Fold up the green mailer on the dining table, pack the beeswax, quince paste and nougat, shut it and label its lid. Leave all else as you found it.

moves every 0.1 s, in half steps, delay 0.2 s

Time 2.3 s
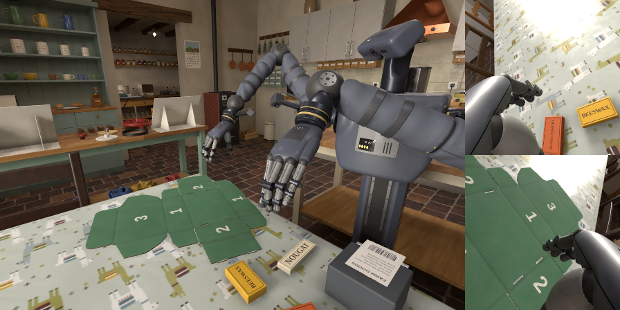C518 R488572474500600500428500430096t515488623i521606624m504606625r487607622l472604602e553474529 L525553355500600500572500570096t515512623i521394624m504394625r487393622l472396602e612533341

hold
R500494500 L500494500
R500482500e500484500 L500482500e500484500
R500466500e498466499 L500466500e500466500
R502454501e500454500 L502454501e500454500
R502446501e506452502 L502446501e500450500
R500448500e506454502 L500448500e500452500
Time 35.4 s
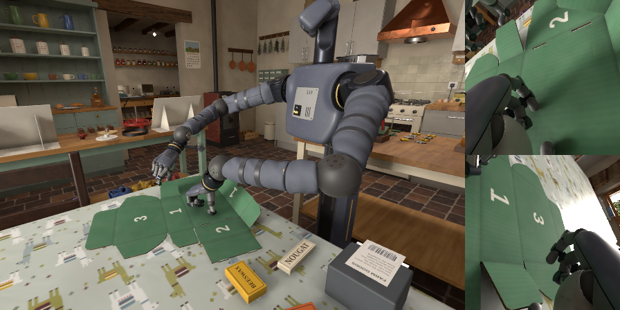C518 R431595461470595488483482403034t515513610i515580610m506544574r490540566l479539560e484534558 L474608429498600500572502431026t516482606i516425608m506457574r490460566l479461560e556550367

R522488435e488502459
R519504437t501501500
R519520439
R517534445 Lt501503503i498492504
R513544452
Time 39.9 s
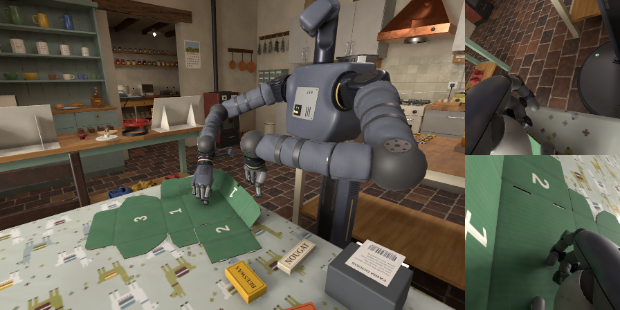C518 R476609447499600500494500400026t516518606i517575606m506544574r490540566l478539560e482540547 L522589424500600500481499402027t516482607i516424607m506457574r490460566l478461559e574539351

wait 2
Ri499502503 L493502494
R501542502 L489504493
hold
L491504495
Ri499503503
Rt500499501
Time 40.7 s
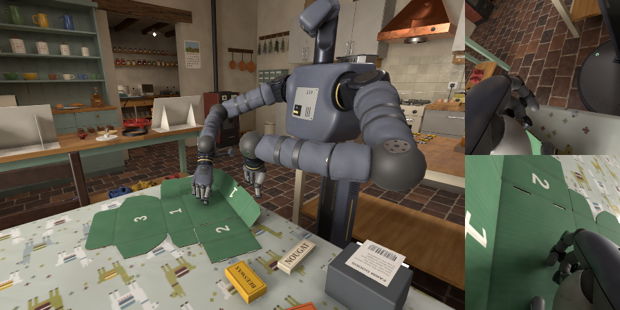C518 R476609447499600500494500400026t516519606i516575607m506544574r490540566l478539560e482540547 L522590424500600500481500402027t516482607i516424607m506457574r490460566l478461559e574539351

Ri499503504
Rt500499502 L486516492e496498501
Ri499504504 L473538486
L463550484
L465546484
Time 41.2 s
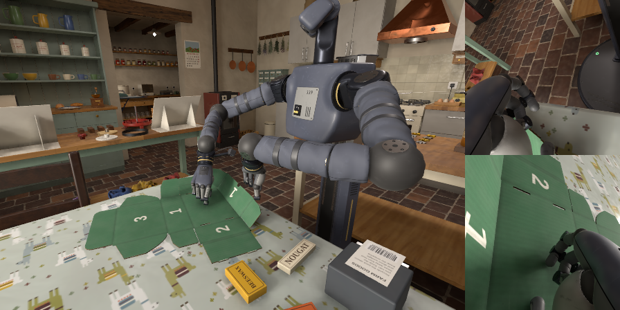C518 R476608447499600499494499400026t516518606i516574607m506544574r490540566l478539560e482540547 L520592423500600500481500402027t516482607i516424607m506457574r490460566l478461559e573539351

Ri499505504 L463520482500496500500
L458488478500488500500
Ri499506504 L452474477500480500500
L451478476500472500500
L466488480500466500500
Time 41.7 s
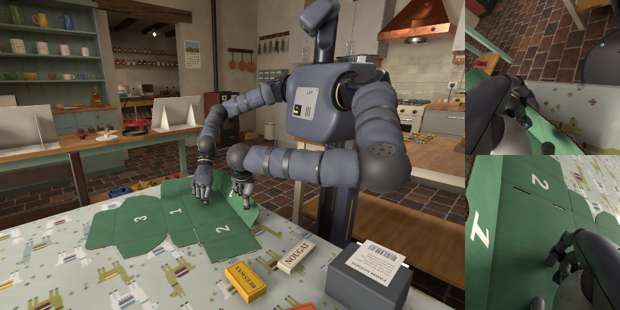C518 R476608447499600499494499400026t516518606i516574607m506544574r490540566l478539560e482540547 L511596419500600500487500401027t516482607i516424608m506457574r490460566l478461559e570541354

L487496488502462501500i500501500
Ri498507504 L501502496502462499500
Rt500500502 L503502497501460498500e533488484
L502504499500460500500
Ri498508504 L502504499500462500500
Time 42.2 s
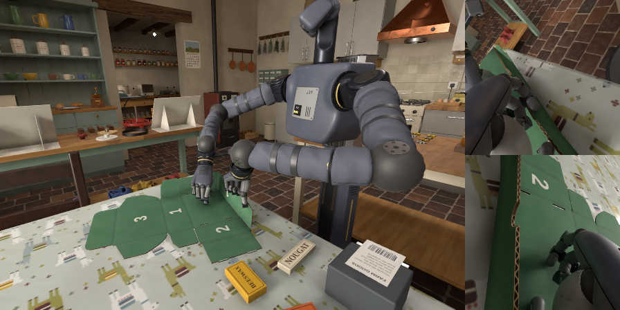C518 R476608447499600499494499400026t516518606i516574607m506544574r490540566l478539560e482540547 L507593417500600500519500402027t516482607i516424608m506457574r490460566l478461559e574540352

L504504499502462499500
L504504499502460499500
Ri498508504 L504504501500460500500t502499499
L501504502500460500500
Ri498509504 L501504502501460498500i499501499
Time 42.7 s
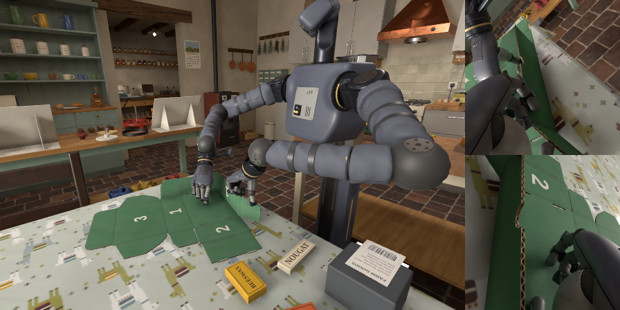C518 R476608447499600499494499400026t516518606i516574607m506544574r490540566l478539560e482540547 L509593418500600500549500413026t515482607i517424608m506457574r490460566l478461559e581538349

L499504502502460499500
Rt500499502 L501504502502460499500t502500500
L499504502501460498500
Ri498510504 L498504499501474498500i498500500
L497504495500496500500t501501501i498499501
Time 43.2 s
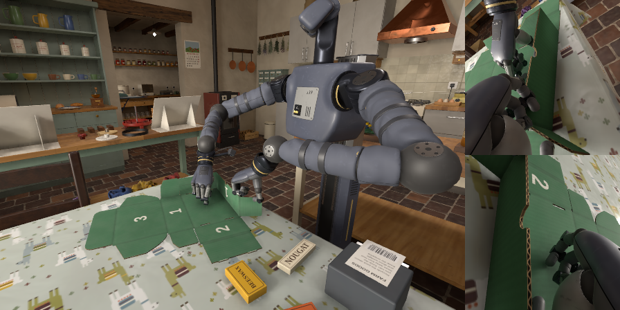C518 R476608447499600499494499400026t516519606i516575607m506544574r490540566l478539560e482540547 L512593420500600500578500438025t517481606i517426607m506457574r490460566l478461559e586540348

L500500494500512500500
L501490496501518498500
L501474498501514498500
Rt500498503 L499460498t499500500i498499500
Ri498510505 L476466481499500502500i499499500
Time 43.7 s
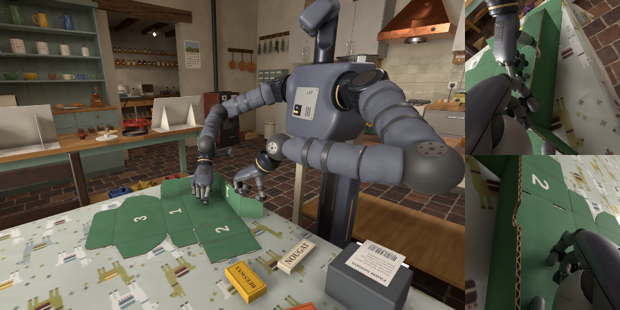C518 R476609447499600499494499400026t516519606i516575607m506544574r490540566l478539560e482540547 L513591420499600500577500436026t518482607i516425608m506457574r490460566l478461559e587539348

L438486454498496508500i500499500e486486496
Ri498511505 L412502437496496514500t499501500i500499500e479490501
L404506433494496515500
L404506433494494515500t499502500i500498499
L406506433494494515500t500500499i500500499
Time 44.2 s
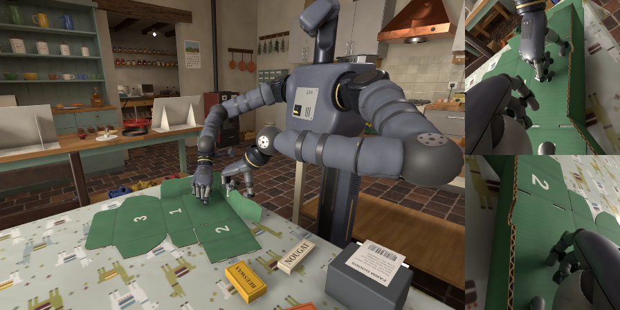C518 R476608447499600499494499400026t516519606i516575607m506544574r490540566l478539560e482540547 L500585411492600497578504437027t516483607i516424608m506457574r490460566l478461559e585535347

L406506433493494517500t500502501i500498501
Ri498512505 L406506433493496517500t500501500i500499500
L406510433494496515500t499503503i499497503
L408516434496494515500t499502501i499499501
Rt500497503 L423544448496496514500t499502502i499498502
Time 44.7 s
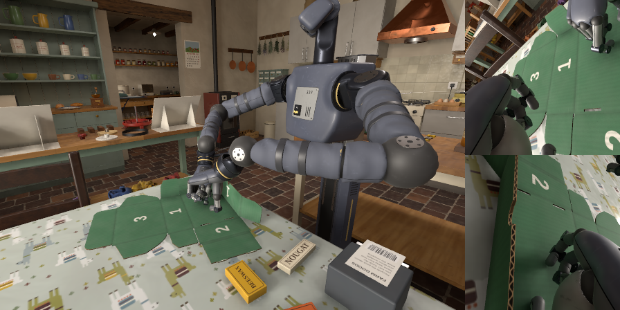C518 R476608447499600499494499400026t516519606i516575607m506544574r490540566l478539560e482540547 L476585394478597491579512440030t516484607i516422608m506457574r490460566l478461559e577537349

L447580467495498509500
Ri498513505 L471592486e482532522
L486576496e489524516
L494548500e495514509
hold
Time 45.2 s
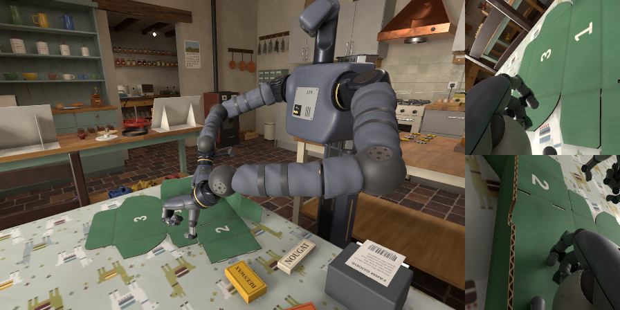C518 R476608447499600499494499400026t516519606i516575607m506544574r490540566l478539560e482540547 L461599385470595487579517442033t515487609i515419610m506457574r490460566l478461559e569543355

hold
L497506497
Ri497514505
hold
L497510497
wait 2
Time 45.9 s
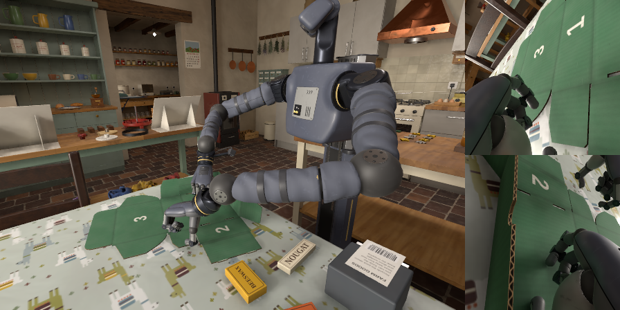C518 R476608447499600499494499400026t516519606i516575607m506544574r490540566l478539560e482540547 L461603386470595487579517442033t515487609i515419610m506457574r490460566l478461559e568545356

hold
L493518496
Ri497515505 L492530498
L491528502
Rt500496504 L490514506
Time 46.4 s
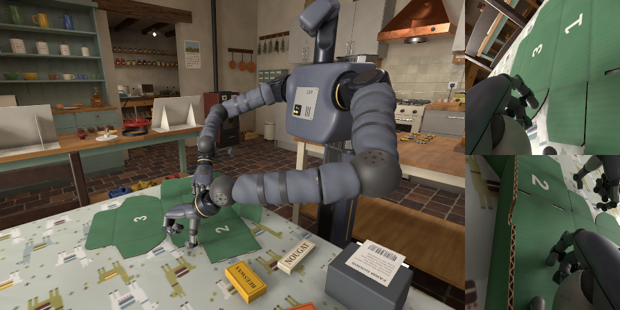C518 R476608447499600499494499400026t516519606i516575607m506544574r490540566l478539560e482540547 L461605386470595487579517442033t515487609i515419610m506457574r490460566l478461559e568545356

L492508508
L492508508
L493502502
L494498498
L496498491t502500500
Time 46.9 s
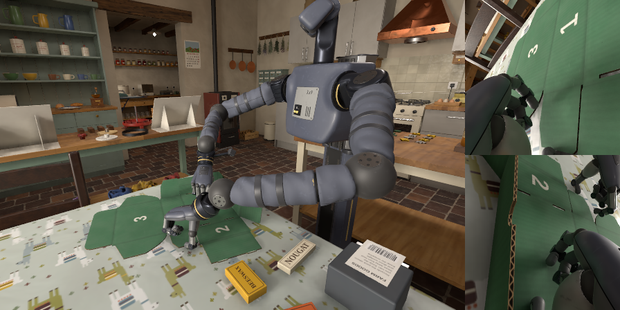C518 R476608446499600499494499400026t516518606i516576607m506544574r490540566l478539560e482540547 L461607388470595487579517442034t514487609i515419610m506457574r490460566l478461559e567547358

Rt501497503 L500502484
Ri498514504 L500510485
L496518493
L491516502
L492510506
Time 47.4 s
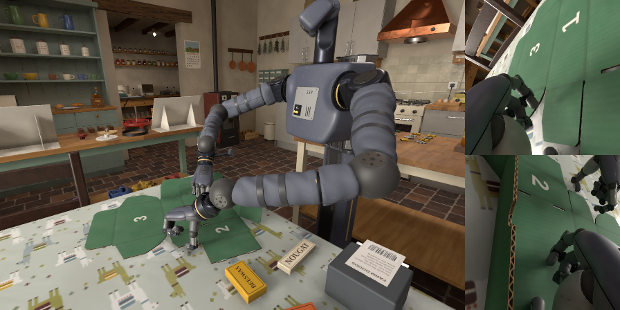C518 R476608446499600499494498400027t516518606i516576607m506544574r490540566l478539560e482540547 L461606386470595487579517442034t516487610i515419610m506457574r490460566l478461559e568546357

L492510508
L492508506
L493504502
Ri498512505 L494500500
L494494500
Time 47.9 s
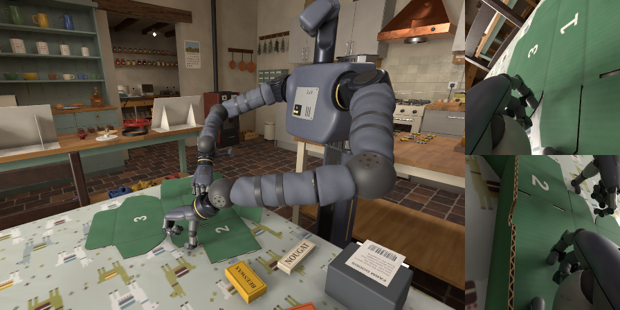C518 R476608446499600498494498400027t516518606i516577607m506544574r490540566l478539560e482540547 L461607388470595487579517442034t515487609i515419610m506457574r490460566l478461559e567547358

L494486500
L491476504
Ri498512505 L489468509t502499499
Ri498511505 L484458521
L481454532t502498499
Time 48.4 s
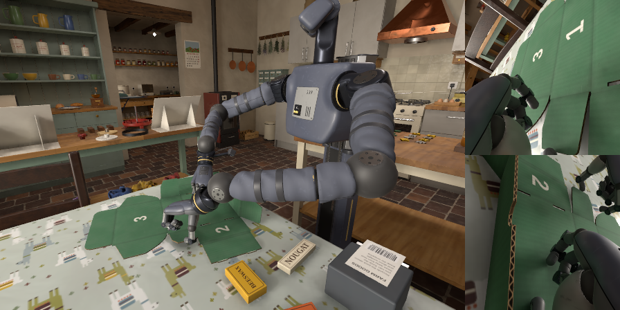C518 R476608446499600498494498400027t516518606i516577608m506544574r490540566l478539560e482540547 L460603388470595487579517441035t514488610i515419610m506457574r490460566l478461559e567546357

Rt502497503 L475456547
L470466556
L467484561
Rt502498503 L466500563e460506526
L468518558t502500500
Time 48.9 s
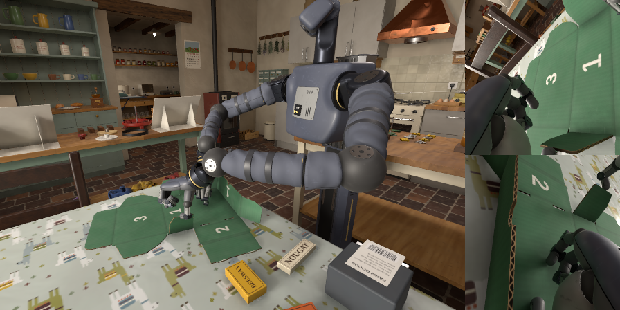C518 R476608446499600498494498400027t516518607i516576608m506544574r490540566l478539560e482540547 L456590400470595487579517441033t515486609i515419610m506457574r490460566l478461559e562543359

Ri498510504 L471530552
L475542545
L479548538
L482548526
Ri498510505 L487546517
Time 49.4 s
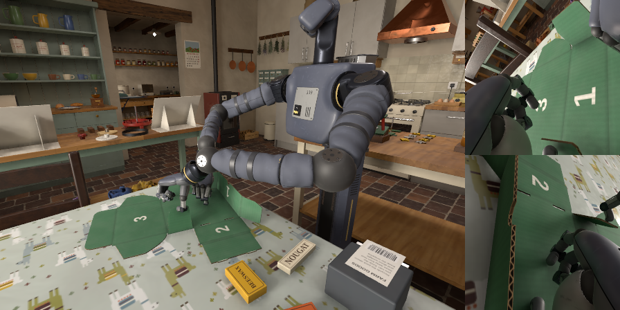C518 R476608446499600498494498400027t516518607i516576608m506544574r490540566l478539560e482540547 L450596415470595487579517442033t516486609i515419610m506457574r490460566l478461559e552547367

L489538509
Ri498509505 L491530504t500500501
L494520500t499501501
hold
hold
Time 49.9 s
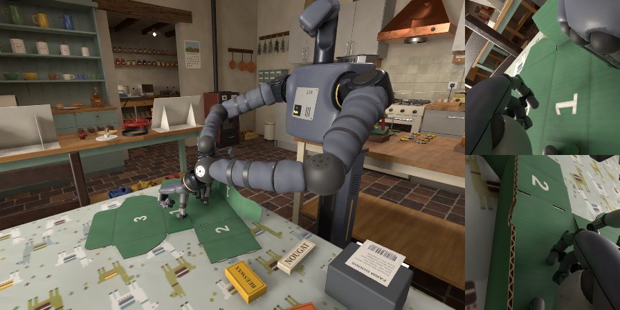C518 R476608446499600498494498400027t516518607i516576608m506544574r490540566l478539560e482540547 L448604419470595487579517442033t516486609i515419610m506457574r490460566l478461559e550552373

Rt502499503
L495508495
L497490489
L501468480t501502501
Ri498508504 L507454467
L512456458
L514464450
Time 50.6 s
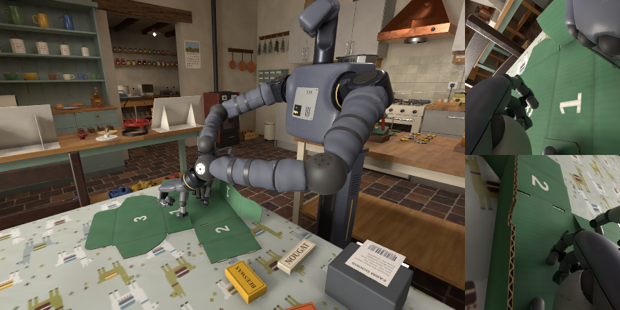C518 R476608446499600498494498400027t516518607i516576608m506544574r490540566l478539560e482540547 L449600417470595487579517442034t516487610i515419610m506457574r490460566l478461559e551551371

Ri499508504 L514476450503502497500t499499500i500501500
L508492463505510489500t499495500i500504500m500500499r500500499
L500506477508516479500t500496497i501503497m500499500r499500500
Rt503500503 L495514488511520476500t500495500i501505499m500500499r500500499e471474507
L494514490511522474500t500499498i500501498m500500501r500500501
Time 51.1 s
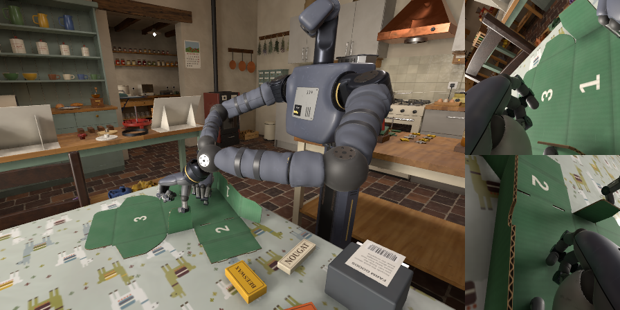C518 R476608446499600498494498400027t516518607i516576608m506544574r490540566l478539560e482540547 L453591407472595489578516440033t516487610i515420610m506457574r490460566l478461559e556544363

L496512491511524474500t500497498i500503498m500501500r501500500
Rt502500503i498507504 L496512491511524474500t500499498i500500499m500500501
L494512490511522476500t500501500i500503499m500500499
L496514491511522476500t501499500i500500501m500499500
L496514491511522474500t501497499i501503500m500500499r499500500
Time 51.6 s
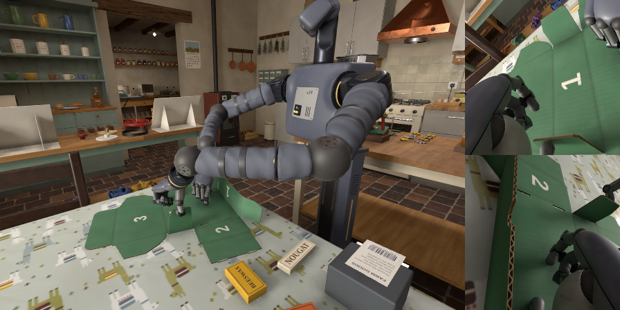C518 R476608446499600499494498400027t516518607i516576608m506544574r490540566l478539560e482540547 L454593405494600501567505426025t516481607i516425607m506457574r491460566l478461559e547540367

Rt502501503 L496514491509522475500i500503500m500500501
L498510491506514485500m500501500
L498508491t501494499i501507498m500500497r500500497l501500498
L501508488t500497500i500503500m500499500r500499500l501500500
L501508490t501494501i501504501m500500501r500500501
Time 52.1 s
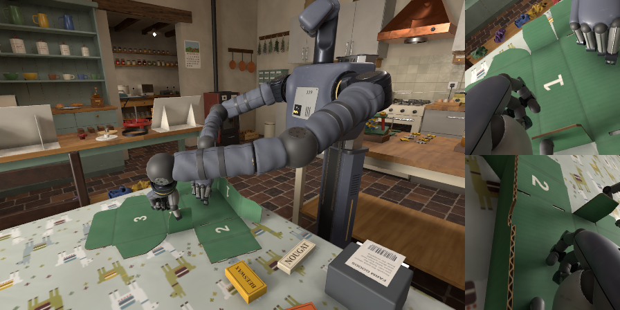C518 R476608446499600498494498400027t516518607i516576608m506544574r490540566l478539560e482540547 L456595404514599509552500415022t516479606i517428607m506457574r490460566l478461559e535538379

L498506491t500498501i500503502m500500502
Ri499506504 L498506491t501494500i501504500l500500501
L499508489t500498500i500505500
L499508489t500494500i500505500
L499506489t500498500i500505500
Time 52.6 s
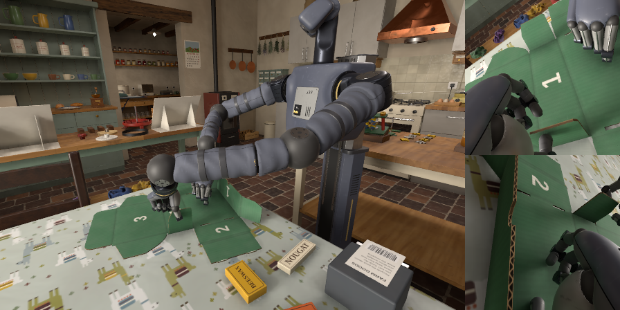C518 R476608446499600498494498400027t516518607i516576608m506544574r490540566l478539560e482540547 L457595402514599509552500415012t517473607i518435608m506457574r490460566l479461559e536538378

Rt503502502 L499506489t500498500i500505500
L498504491t500502500i501505500
L496504493t500503500i501505500
Ri498506503 Li501505500
Li500505500
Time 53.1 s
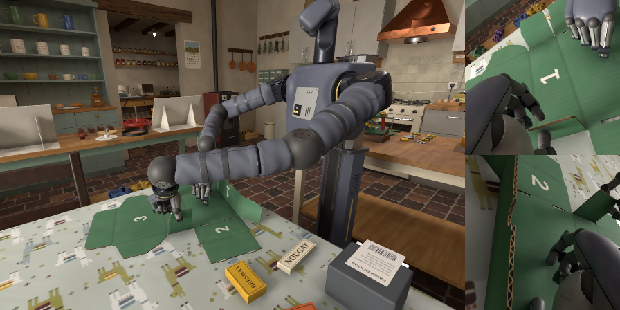C518 R476608446499600498494498400027t516518607i516576608m506544574r490540566l478539560e482540547 L458595400514599509552500415005t517469607i518441608m506457574r490460566l479461560e537538377

L495504496t501498499i500501499
Ri499505503 Lt501492497i501505496m500500498r500500498l500500498
Lt500495500i500503500m500500501r500499500l501500500
L495506496t500496501i500502501m500500501r500499500l501500500
Lt500498499i500501500m500500501
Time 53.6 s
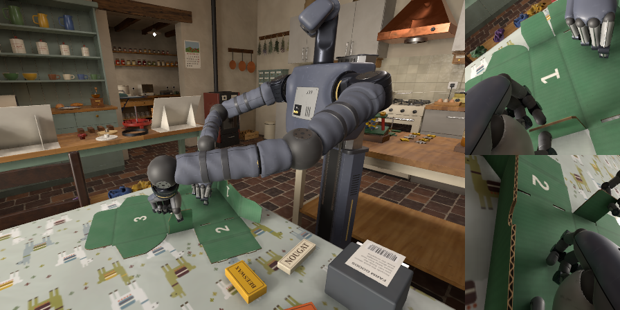C518 R476608446499600499494499400027t516518606i516577607m506544574r490540566l478539560e482540547 L458595400514599509552500415002t518469606i519447607m506457574r490460566l479461559e537538377

Ri498504504 Lt501492496i502506495m500500497r500500497l500500498
Lt502487492i503511491
Lt501489494i501508494m500500497l500500497
Rt503502503 Lt501489495i500508496m500500497r500500497l501500497
Ri499504504 L501502498t502488494i502510494m500500497
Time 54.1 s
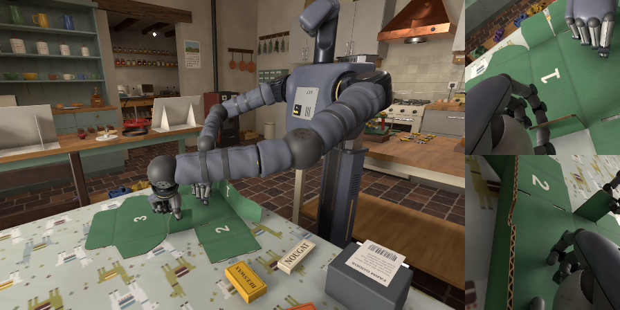C518 R476608446499600499494499400027t516518606i516576607m506544574r490540566l478539560e482540547 L458595400514599509552500415000t518465605i522451606m506456572r490459564l479461558e537538377

L508496500t502487494i502512493m500500497r500500497l501499498
Ri499503504 L519492505t503485492i503513491m500500497r500500497l500500498
L528490510m500500497l500500498
R500544506t502503502 L536492512m500500497r500499497l500500498
L542496513i503514490m500500497l500499498e540500461
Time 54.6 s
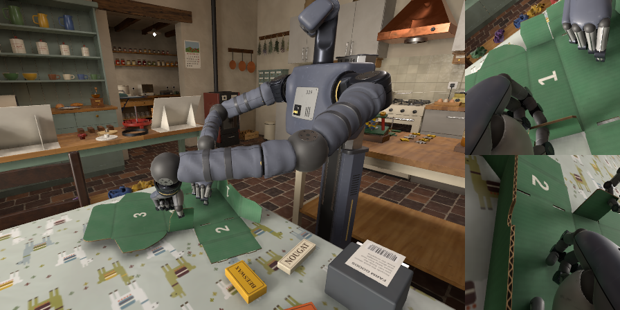C518 R476608446499600499494499400027t516518607i516576608m506544574r490540566l478539560e482540547 L460593401514599509552500415000t517464606i520450607m506456568r490460560l479460554e541539373

L545502516
L549510517
Rt502504502 L547518517m500499499r500499499l500499499
Ri498503503 L543522516
L536526514
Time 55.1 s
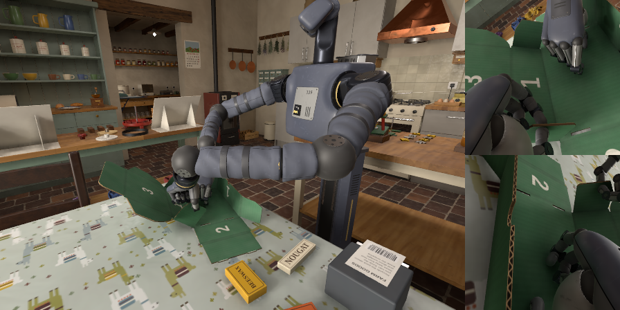C518 R476608446499600499494499400027t516518607i516576608m506544574r490540566l478539560e482540547 L471591405513599509552500415000t516464606i519450607m506456564r490459557l479460552e551540364

L532530511r499499499
L525530507
L519530505501498496500
L510530509502490494500
L505530512502480494500t507485490i503512490r500500501
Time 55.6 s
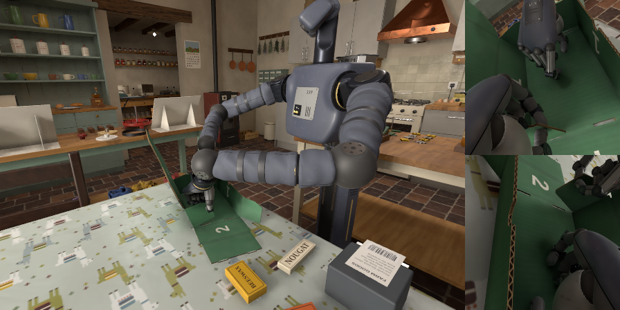C518 R476608446499600499494498400027t516518606i516576608m506544574r490540566l478539560e482540547 L480594409512599508552501415000t514464607i520451607m507454561r490457555l478459551e558542360

L500530515501476496500
L497530512499476498500
Rt503504502i499502503 L498534506496484501500
L502538501493492502500e509502496
L501538496496498501500
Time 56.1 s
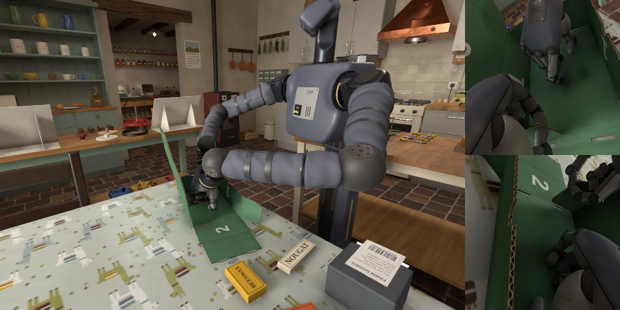C518 R476608446499600498494498400027t516518606i516576608m506544574r490540566l478539560e482540547 L481596413509599509563501422000t515464607i519451607m507455561r490457554l478459551e562543359

Ri499501503 L500538492498500499500t504485491
L498536491499500498500
hold
Ri499500503
hold
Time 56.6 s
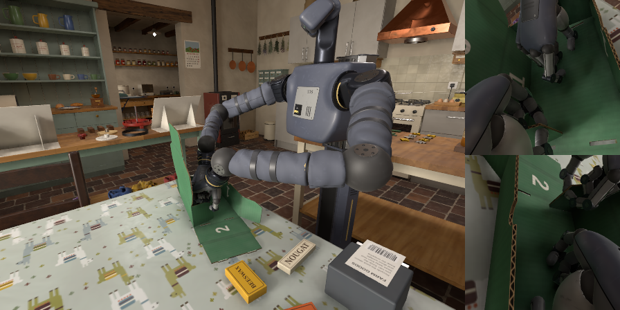C518 R476608446499600498494498400027t516519606i516577608m506544574r490540566l478539560e482540547 L481598414501600502566501425000t515465606i520451607m507455560r490457554l478459551e564543357

R499538504
R499514504
R499482502i499499503
R498442499t501501500
R494406498t498498499i500498499
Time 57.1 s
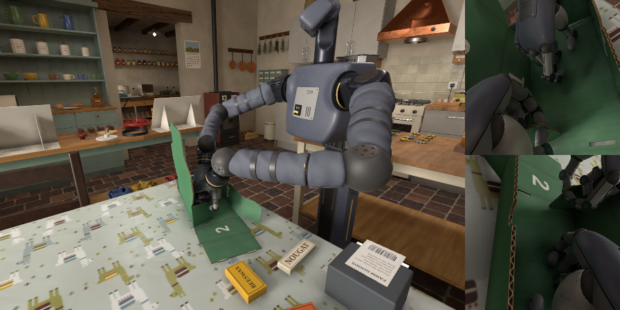C518 R477608447500600499494499400024t518521608i516578609m506544574r490540566l478539560e482540547 L481598415500600502566501425000t515465606i520451607m507455560r490457554l478459551e564543357

R491398510499502502500t498497498i501499497
R484408522498504506500t498497499i500503500e494446536
R468434547495506509500t499497499i500501498
R456462571492506514500t499497500i500502499
R448484585491508516500
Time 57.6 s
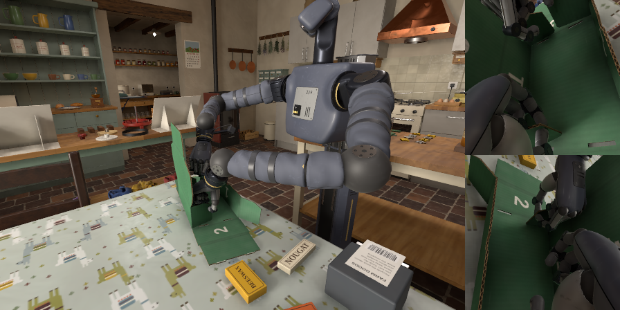C518 R474585451497600499492498400026t517519607i516577609m506544574r490540566l478539560e480529553 L480598414500600502566501425000t515465607i520451607m507455560r490457554l478459551e563543357

R447494587491510516500t499497502i499502501
R447498587493510519500
R447498587493508519500t499497502i499502502
R447498587491508518500
R448502585491508516500i500501501
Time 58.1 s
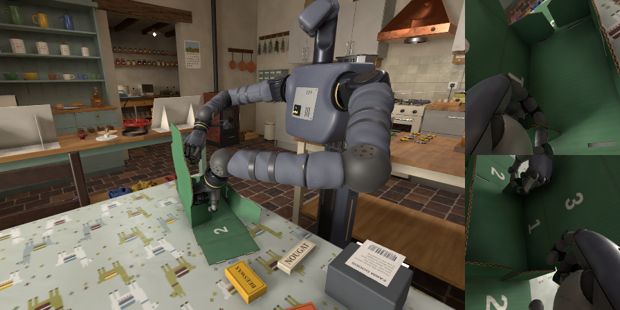C518 R463580471482598492486490402031t515515608i516579609m506544574r490540566l478539560e490524576 L480598414500600502566501425000t515465607i520451607m507455560r490457554l478459551e563543357

R457534575495506509500
R464570563499502504500
R474592551e510504509
R478594542e501510498
R485578523
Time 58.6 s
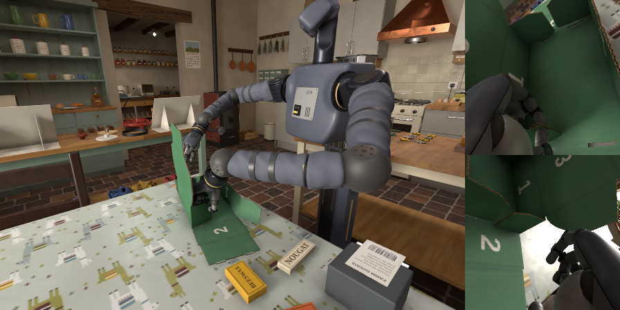C518 R451588495470595488482482403033t515514609i515580610m506544574r490540566l478539560e503522590 L480598414500600502566501425000t515465607i520451607m507455560r490457554l478459551e563543357

R495560505
R499532498
hold
R497504497
hold
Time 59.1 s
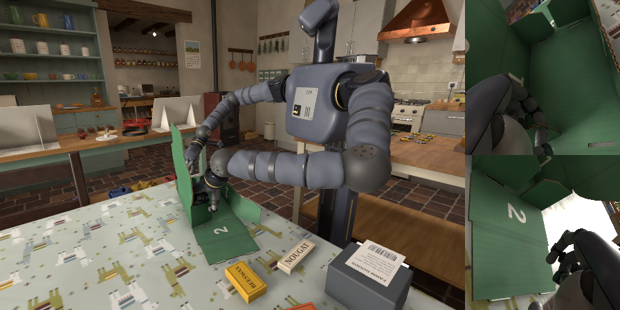C518 R449603499470595488482482403033t515514609i515580610m506544574r490540566l478539560e502526588 L480598414500600502566501425000t515465607i520451607m507455560r490457554l478459551e563543357

R497504495
R496514491
R493524486
R495522486501502498500
R499512487
R501504488
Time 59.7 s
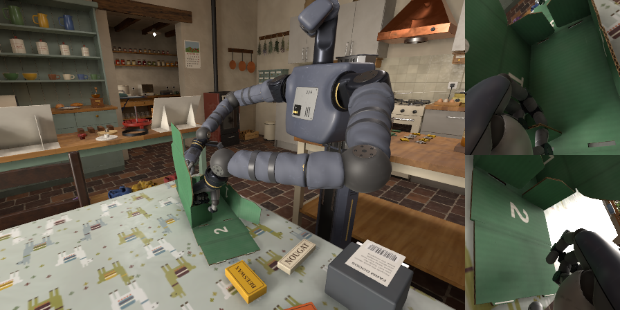C518 R448606498470595488482482403033t515514609i515580610m506544574r490540566l478539560e501527587 L480598414500600501566501425000t515465607i520451607m507455560r490457554l478459551e563543357

R501502488
R500498492
R499492496
R495494503500500500500t502501500
R491500510
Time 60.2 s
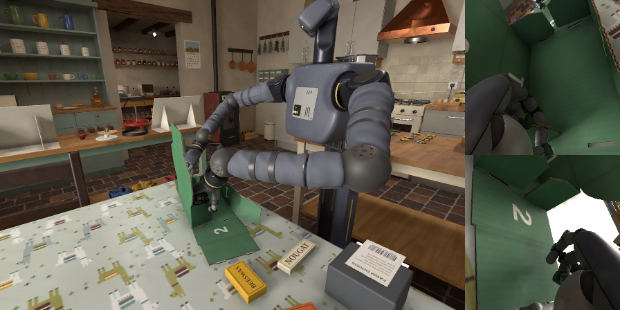C518 R449607496470595489482483403034t514513609i515580610m506544574r490540566l478539560e500529586 L480598414500600501566501425000t515465607i520451607m507455560r490457554l478459551e563543357

R491508510
R495512503t499500500
R500512494
R501508488
R501504488
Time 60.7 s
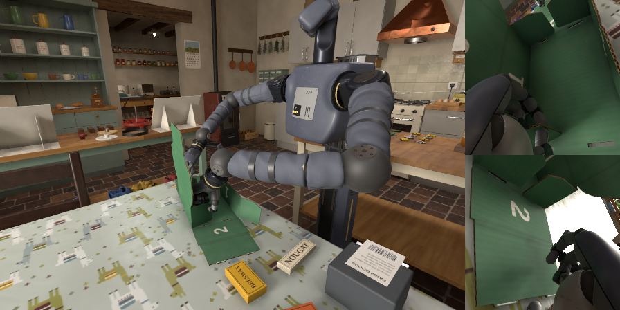C518 R448607497470595488482482403033t516514609i515580610m506544574r490540566l478539560e501528587 L480598414500600501566501425000t515465607i520451607m507455560r490457554l478459551e563543357

R501504488t501499500
R498500491
R499494496t502500501
R497486495
R497480495
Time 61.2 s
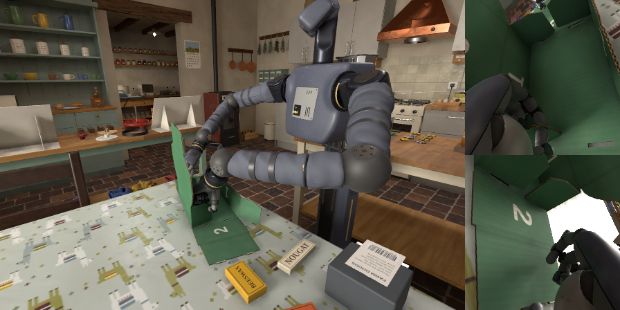C518 R449607496470595489482483403034t514513609i515580610m506544574r490540566l478539560e500529586 L480598414500600501566501425000t515465607i520451607m507455560r490457554l478459551e563543357

R498472493
R498466491
R502458486501498498500
R505450481499492496500t501502499
R508438471501482490500
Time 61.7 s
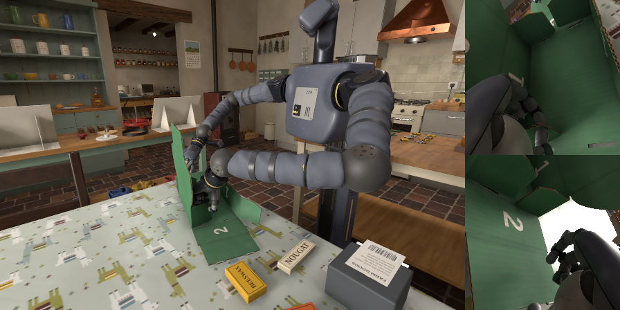C518 R449600495470595489482482403035t515512610i515580610m506544574r490540566l478539560e501527587 L480598414500600502566501425000t515465607i520451607m507455560r490457554l478459551e563543357

R514430462500472485500
R520426448498466483500
R526428435499466481500t501502499
R531436423501466480500e455494446
R535448418503464480500t501501499e449494434
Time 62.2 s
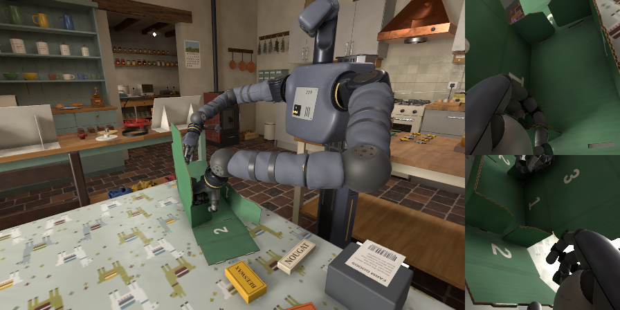C518 R454583487481597483498483402034t516513610i515580610m506544574r490540566l478539560e498522585 L480598414500600501566501425000t515465607i520451607m507455560r490457554l478459551e563543357

R536462414505464481500e448500424
R532476422504470485500e456504426
R508496471501492496500e487502478
R480514530498516508500e520500534
R465532567496530514500e540498567
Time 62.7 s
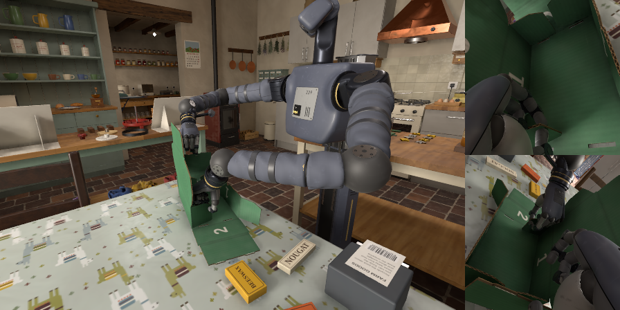C518 R464570467502599483526483405033t516514608i515580610m506544574r490540566l478539560e485522568 L480598414500600502566501425000t515465607i520451607m507455560r490457554l478459551e564543357

R461542574496532515500e547496571 L504526495505498491500
R462554571498534516500t500499501
R464554563498532516500t499499501
R471532552500528515500
R477498539501522513500
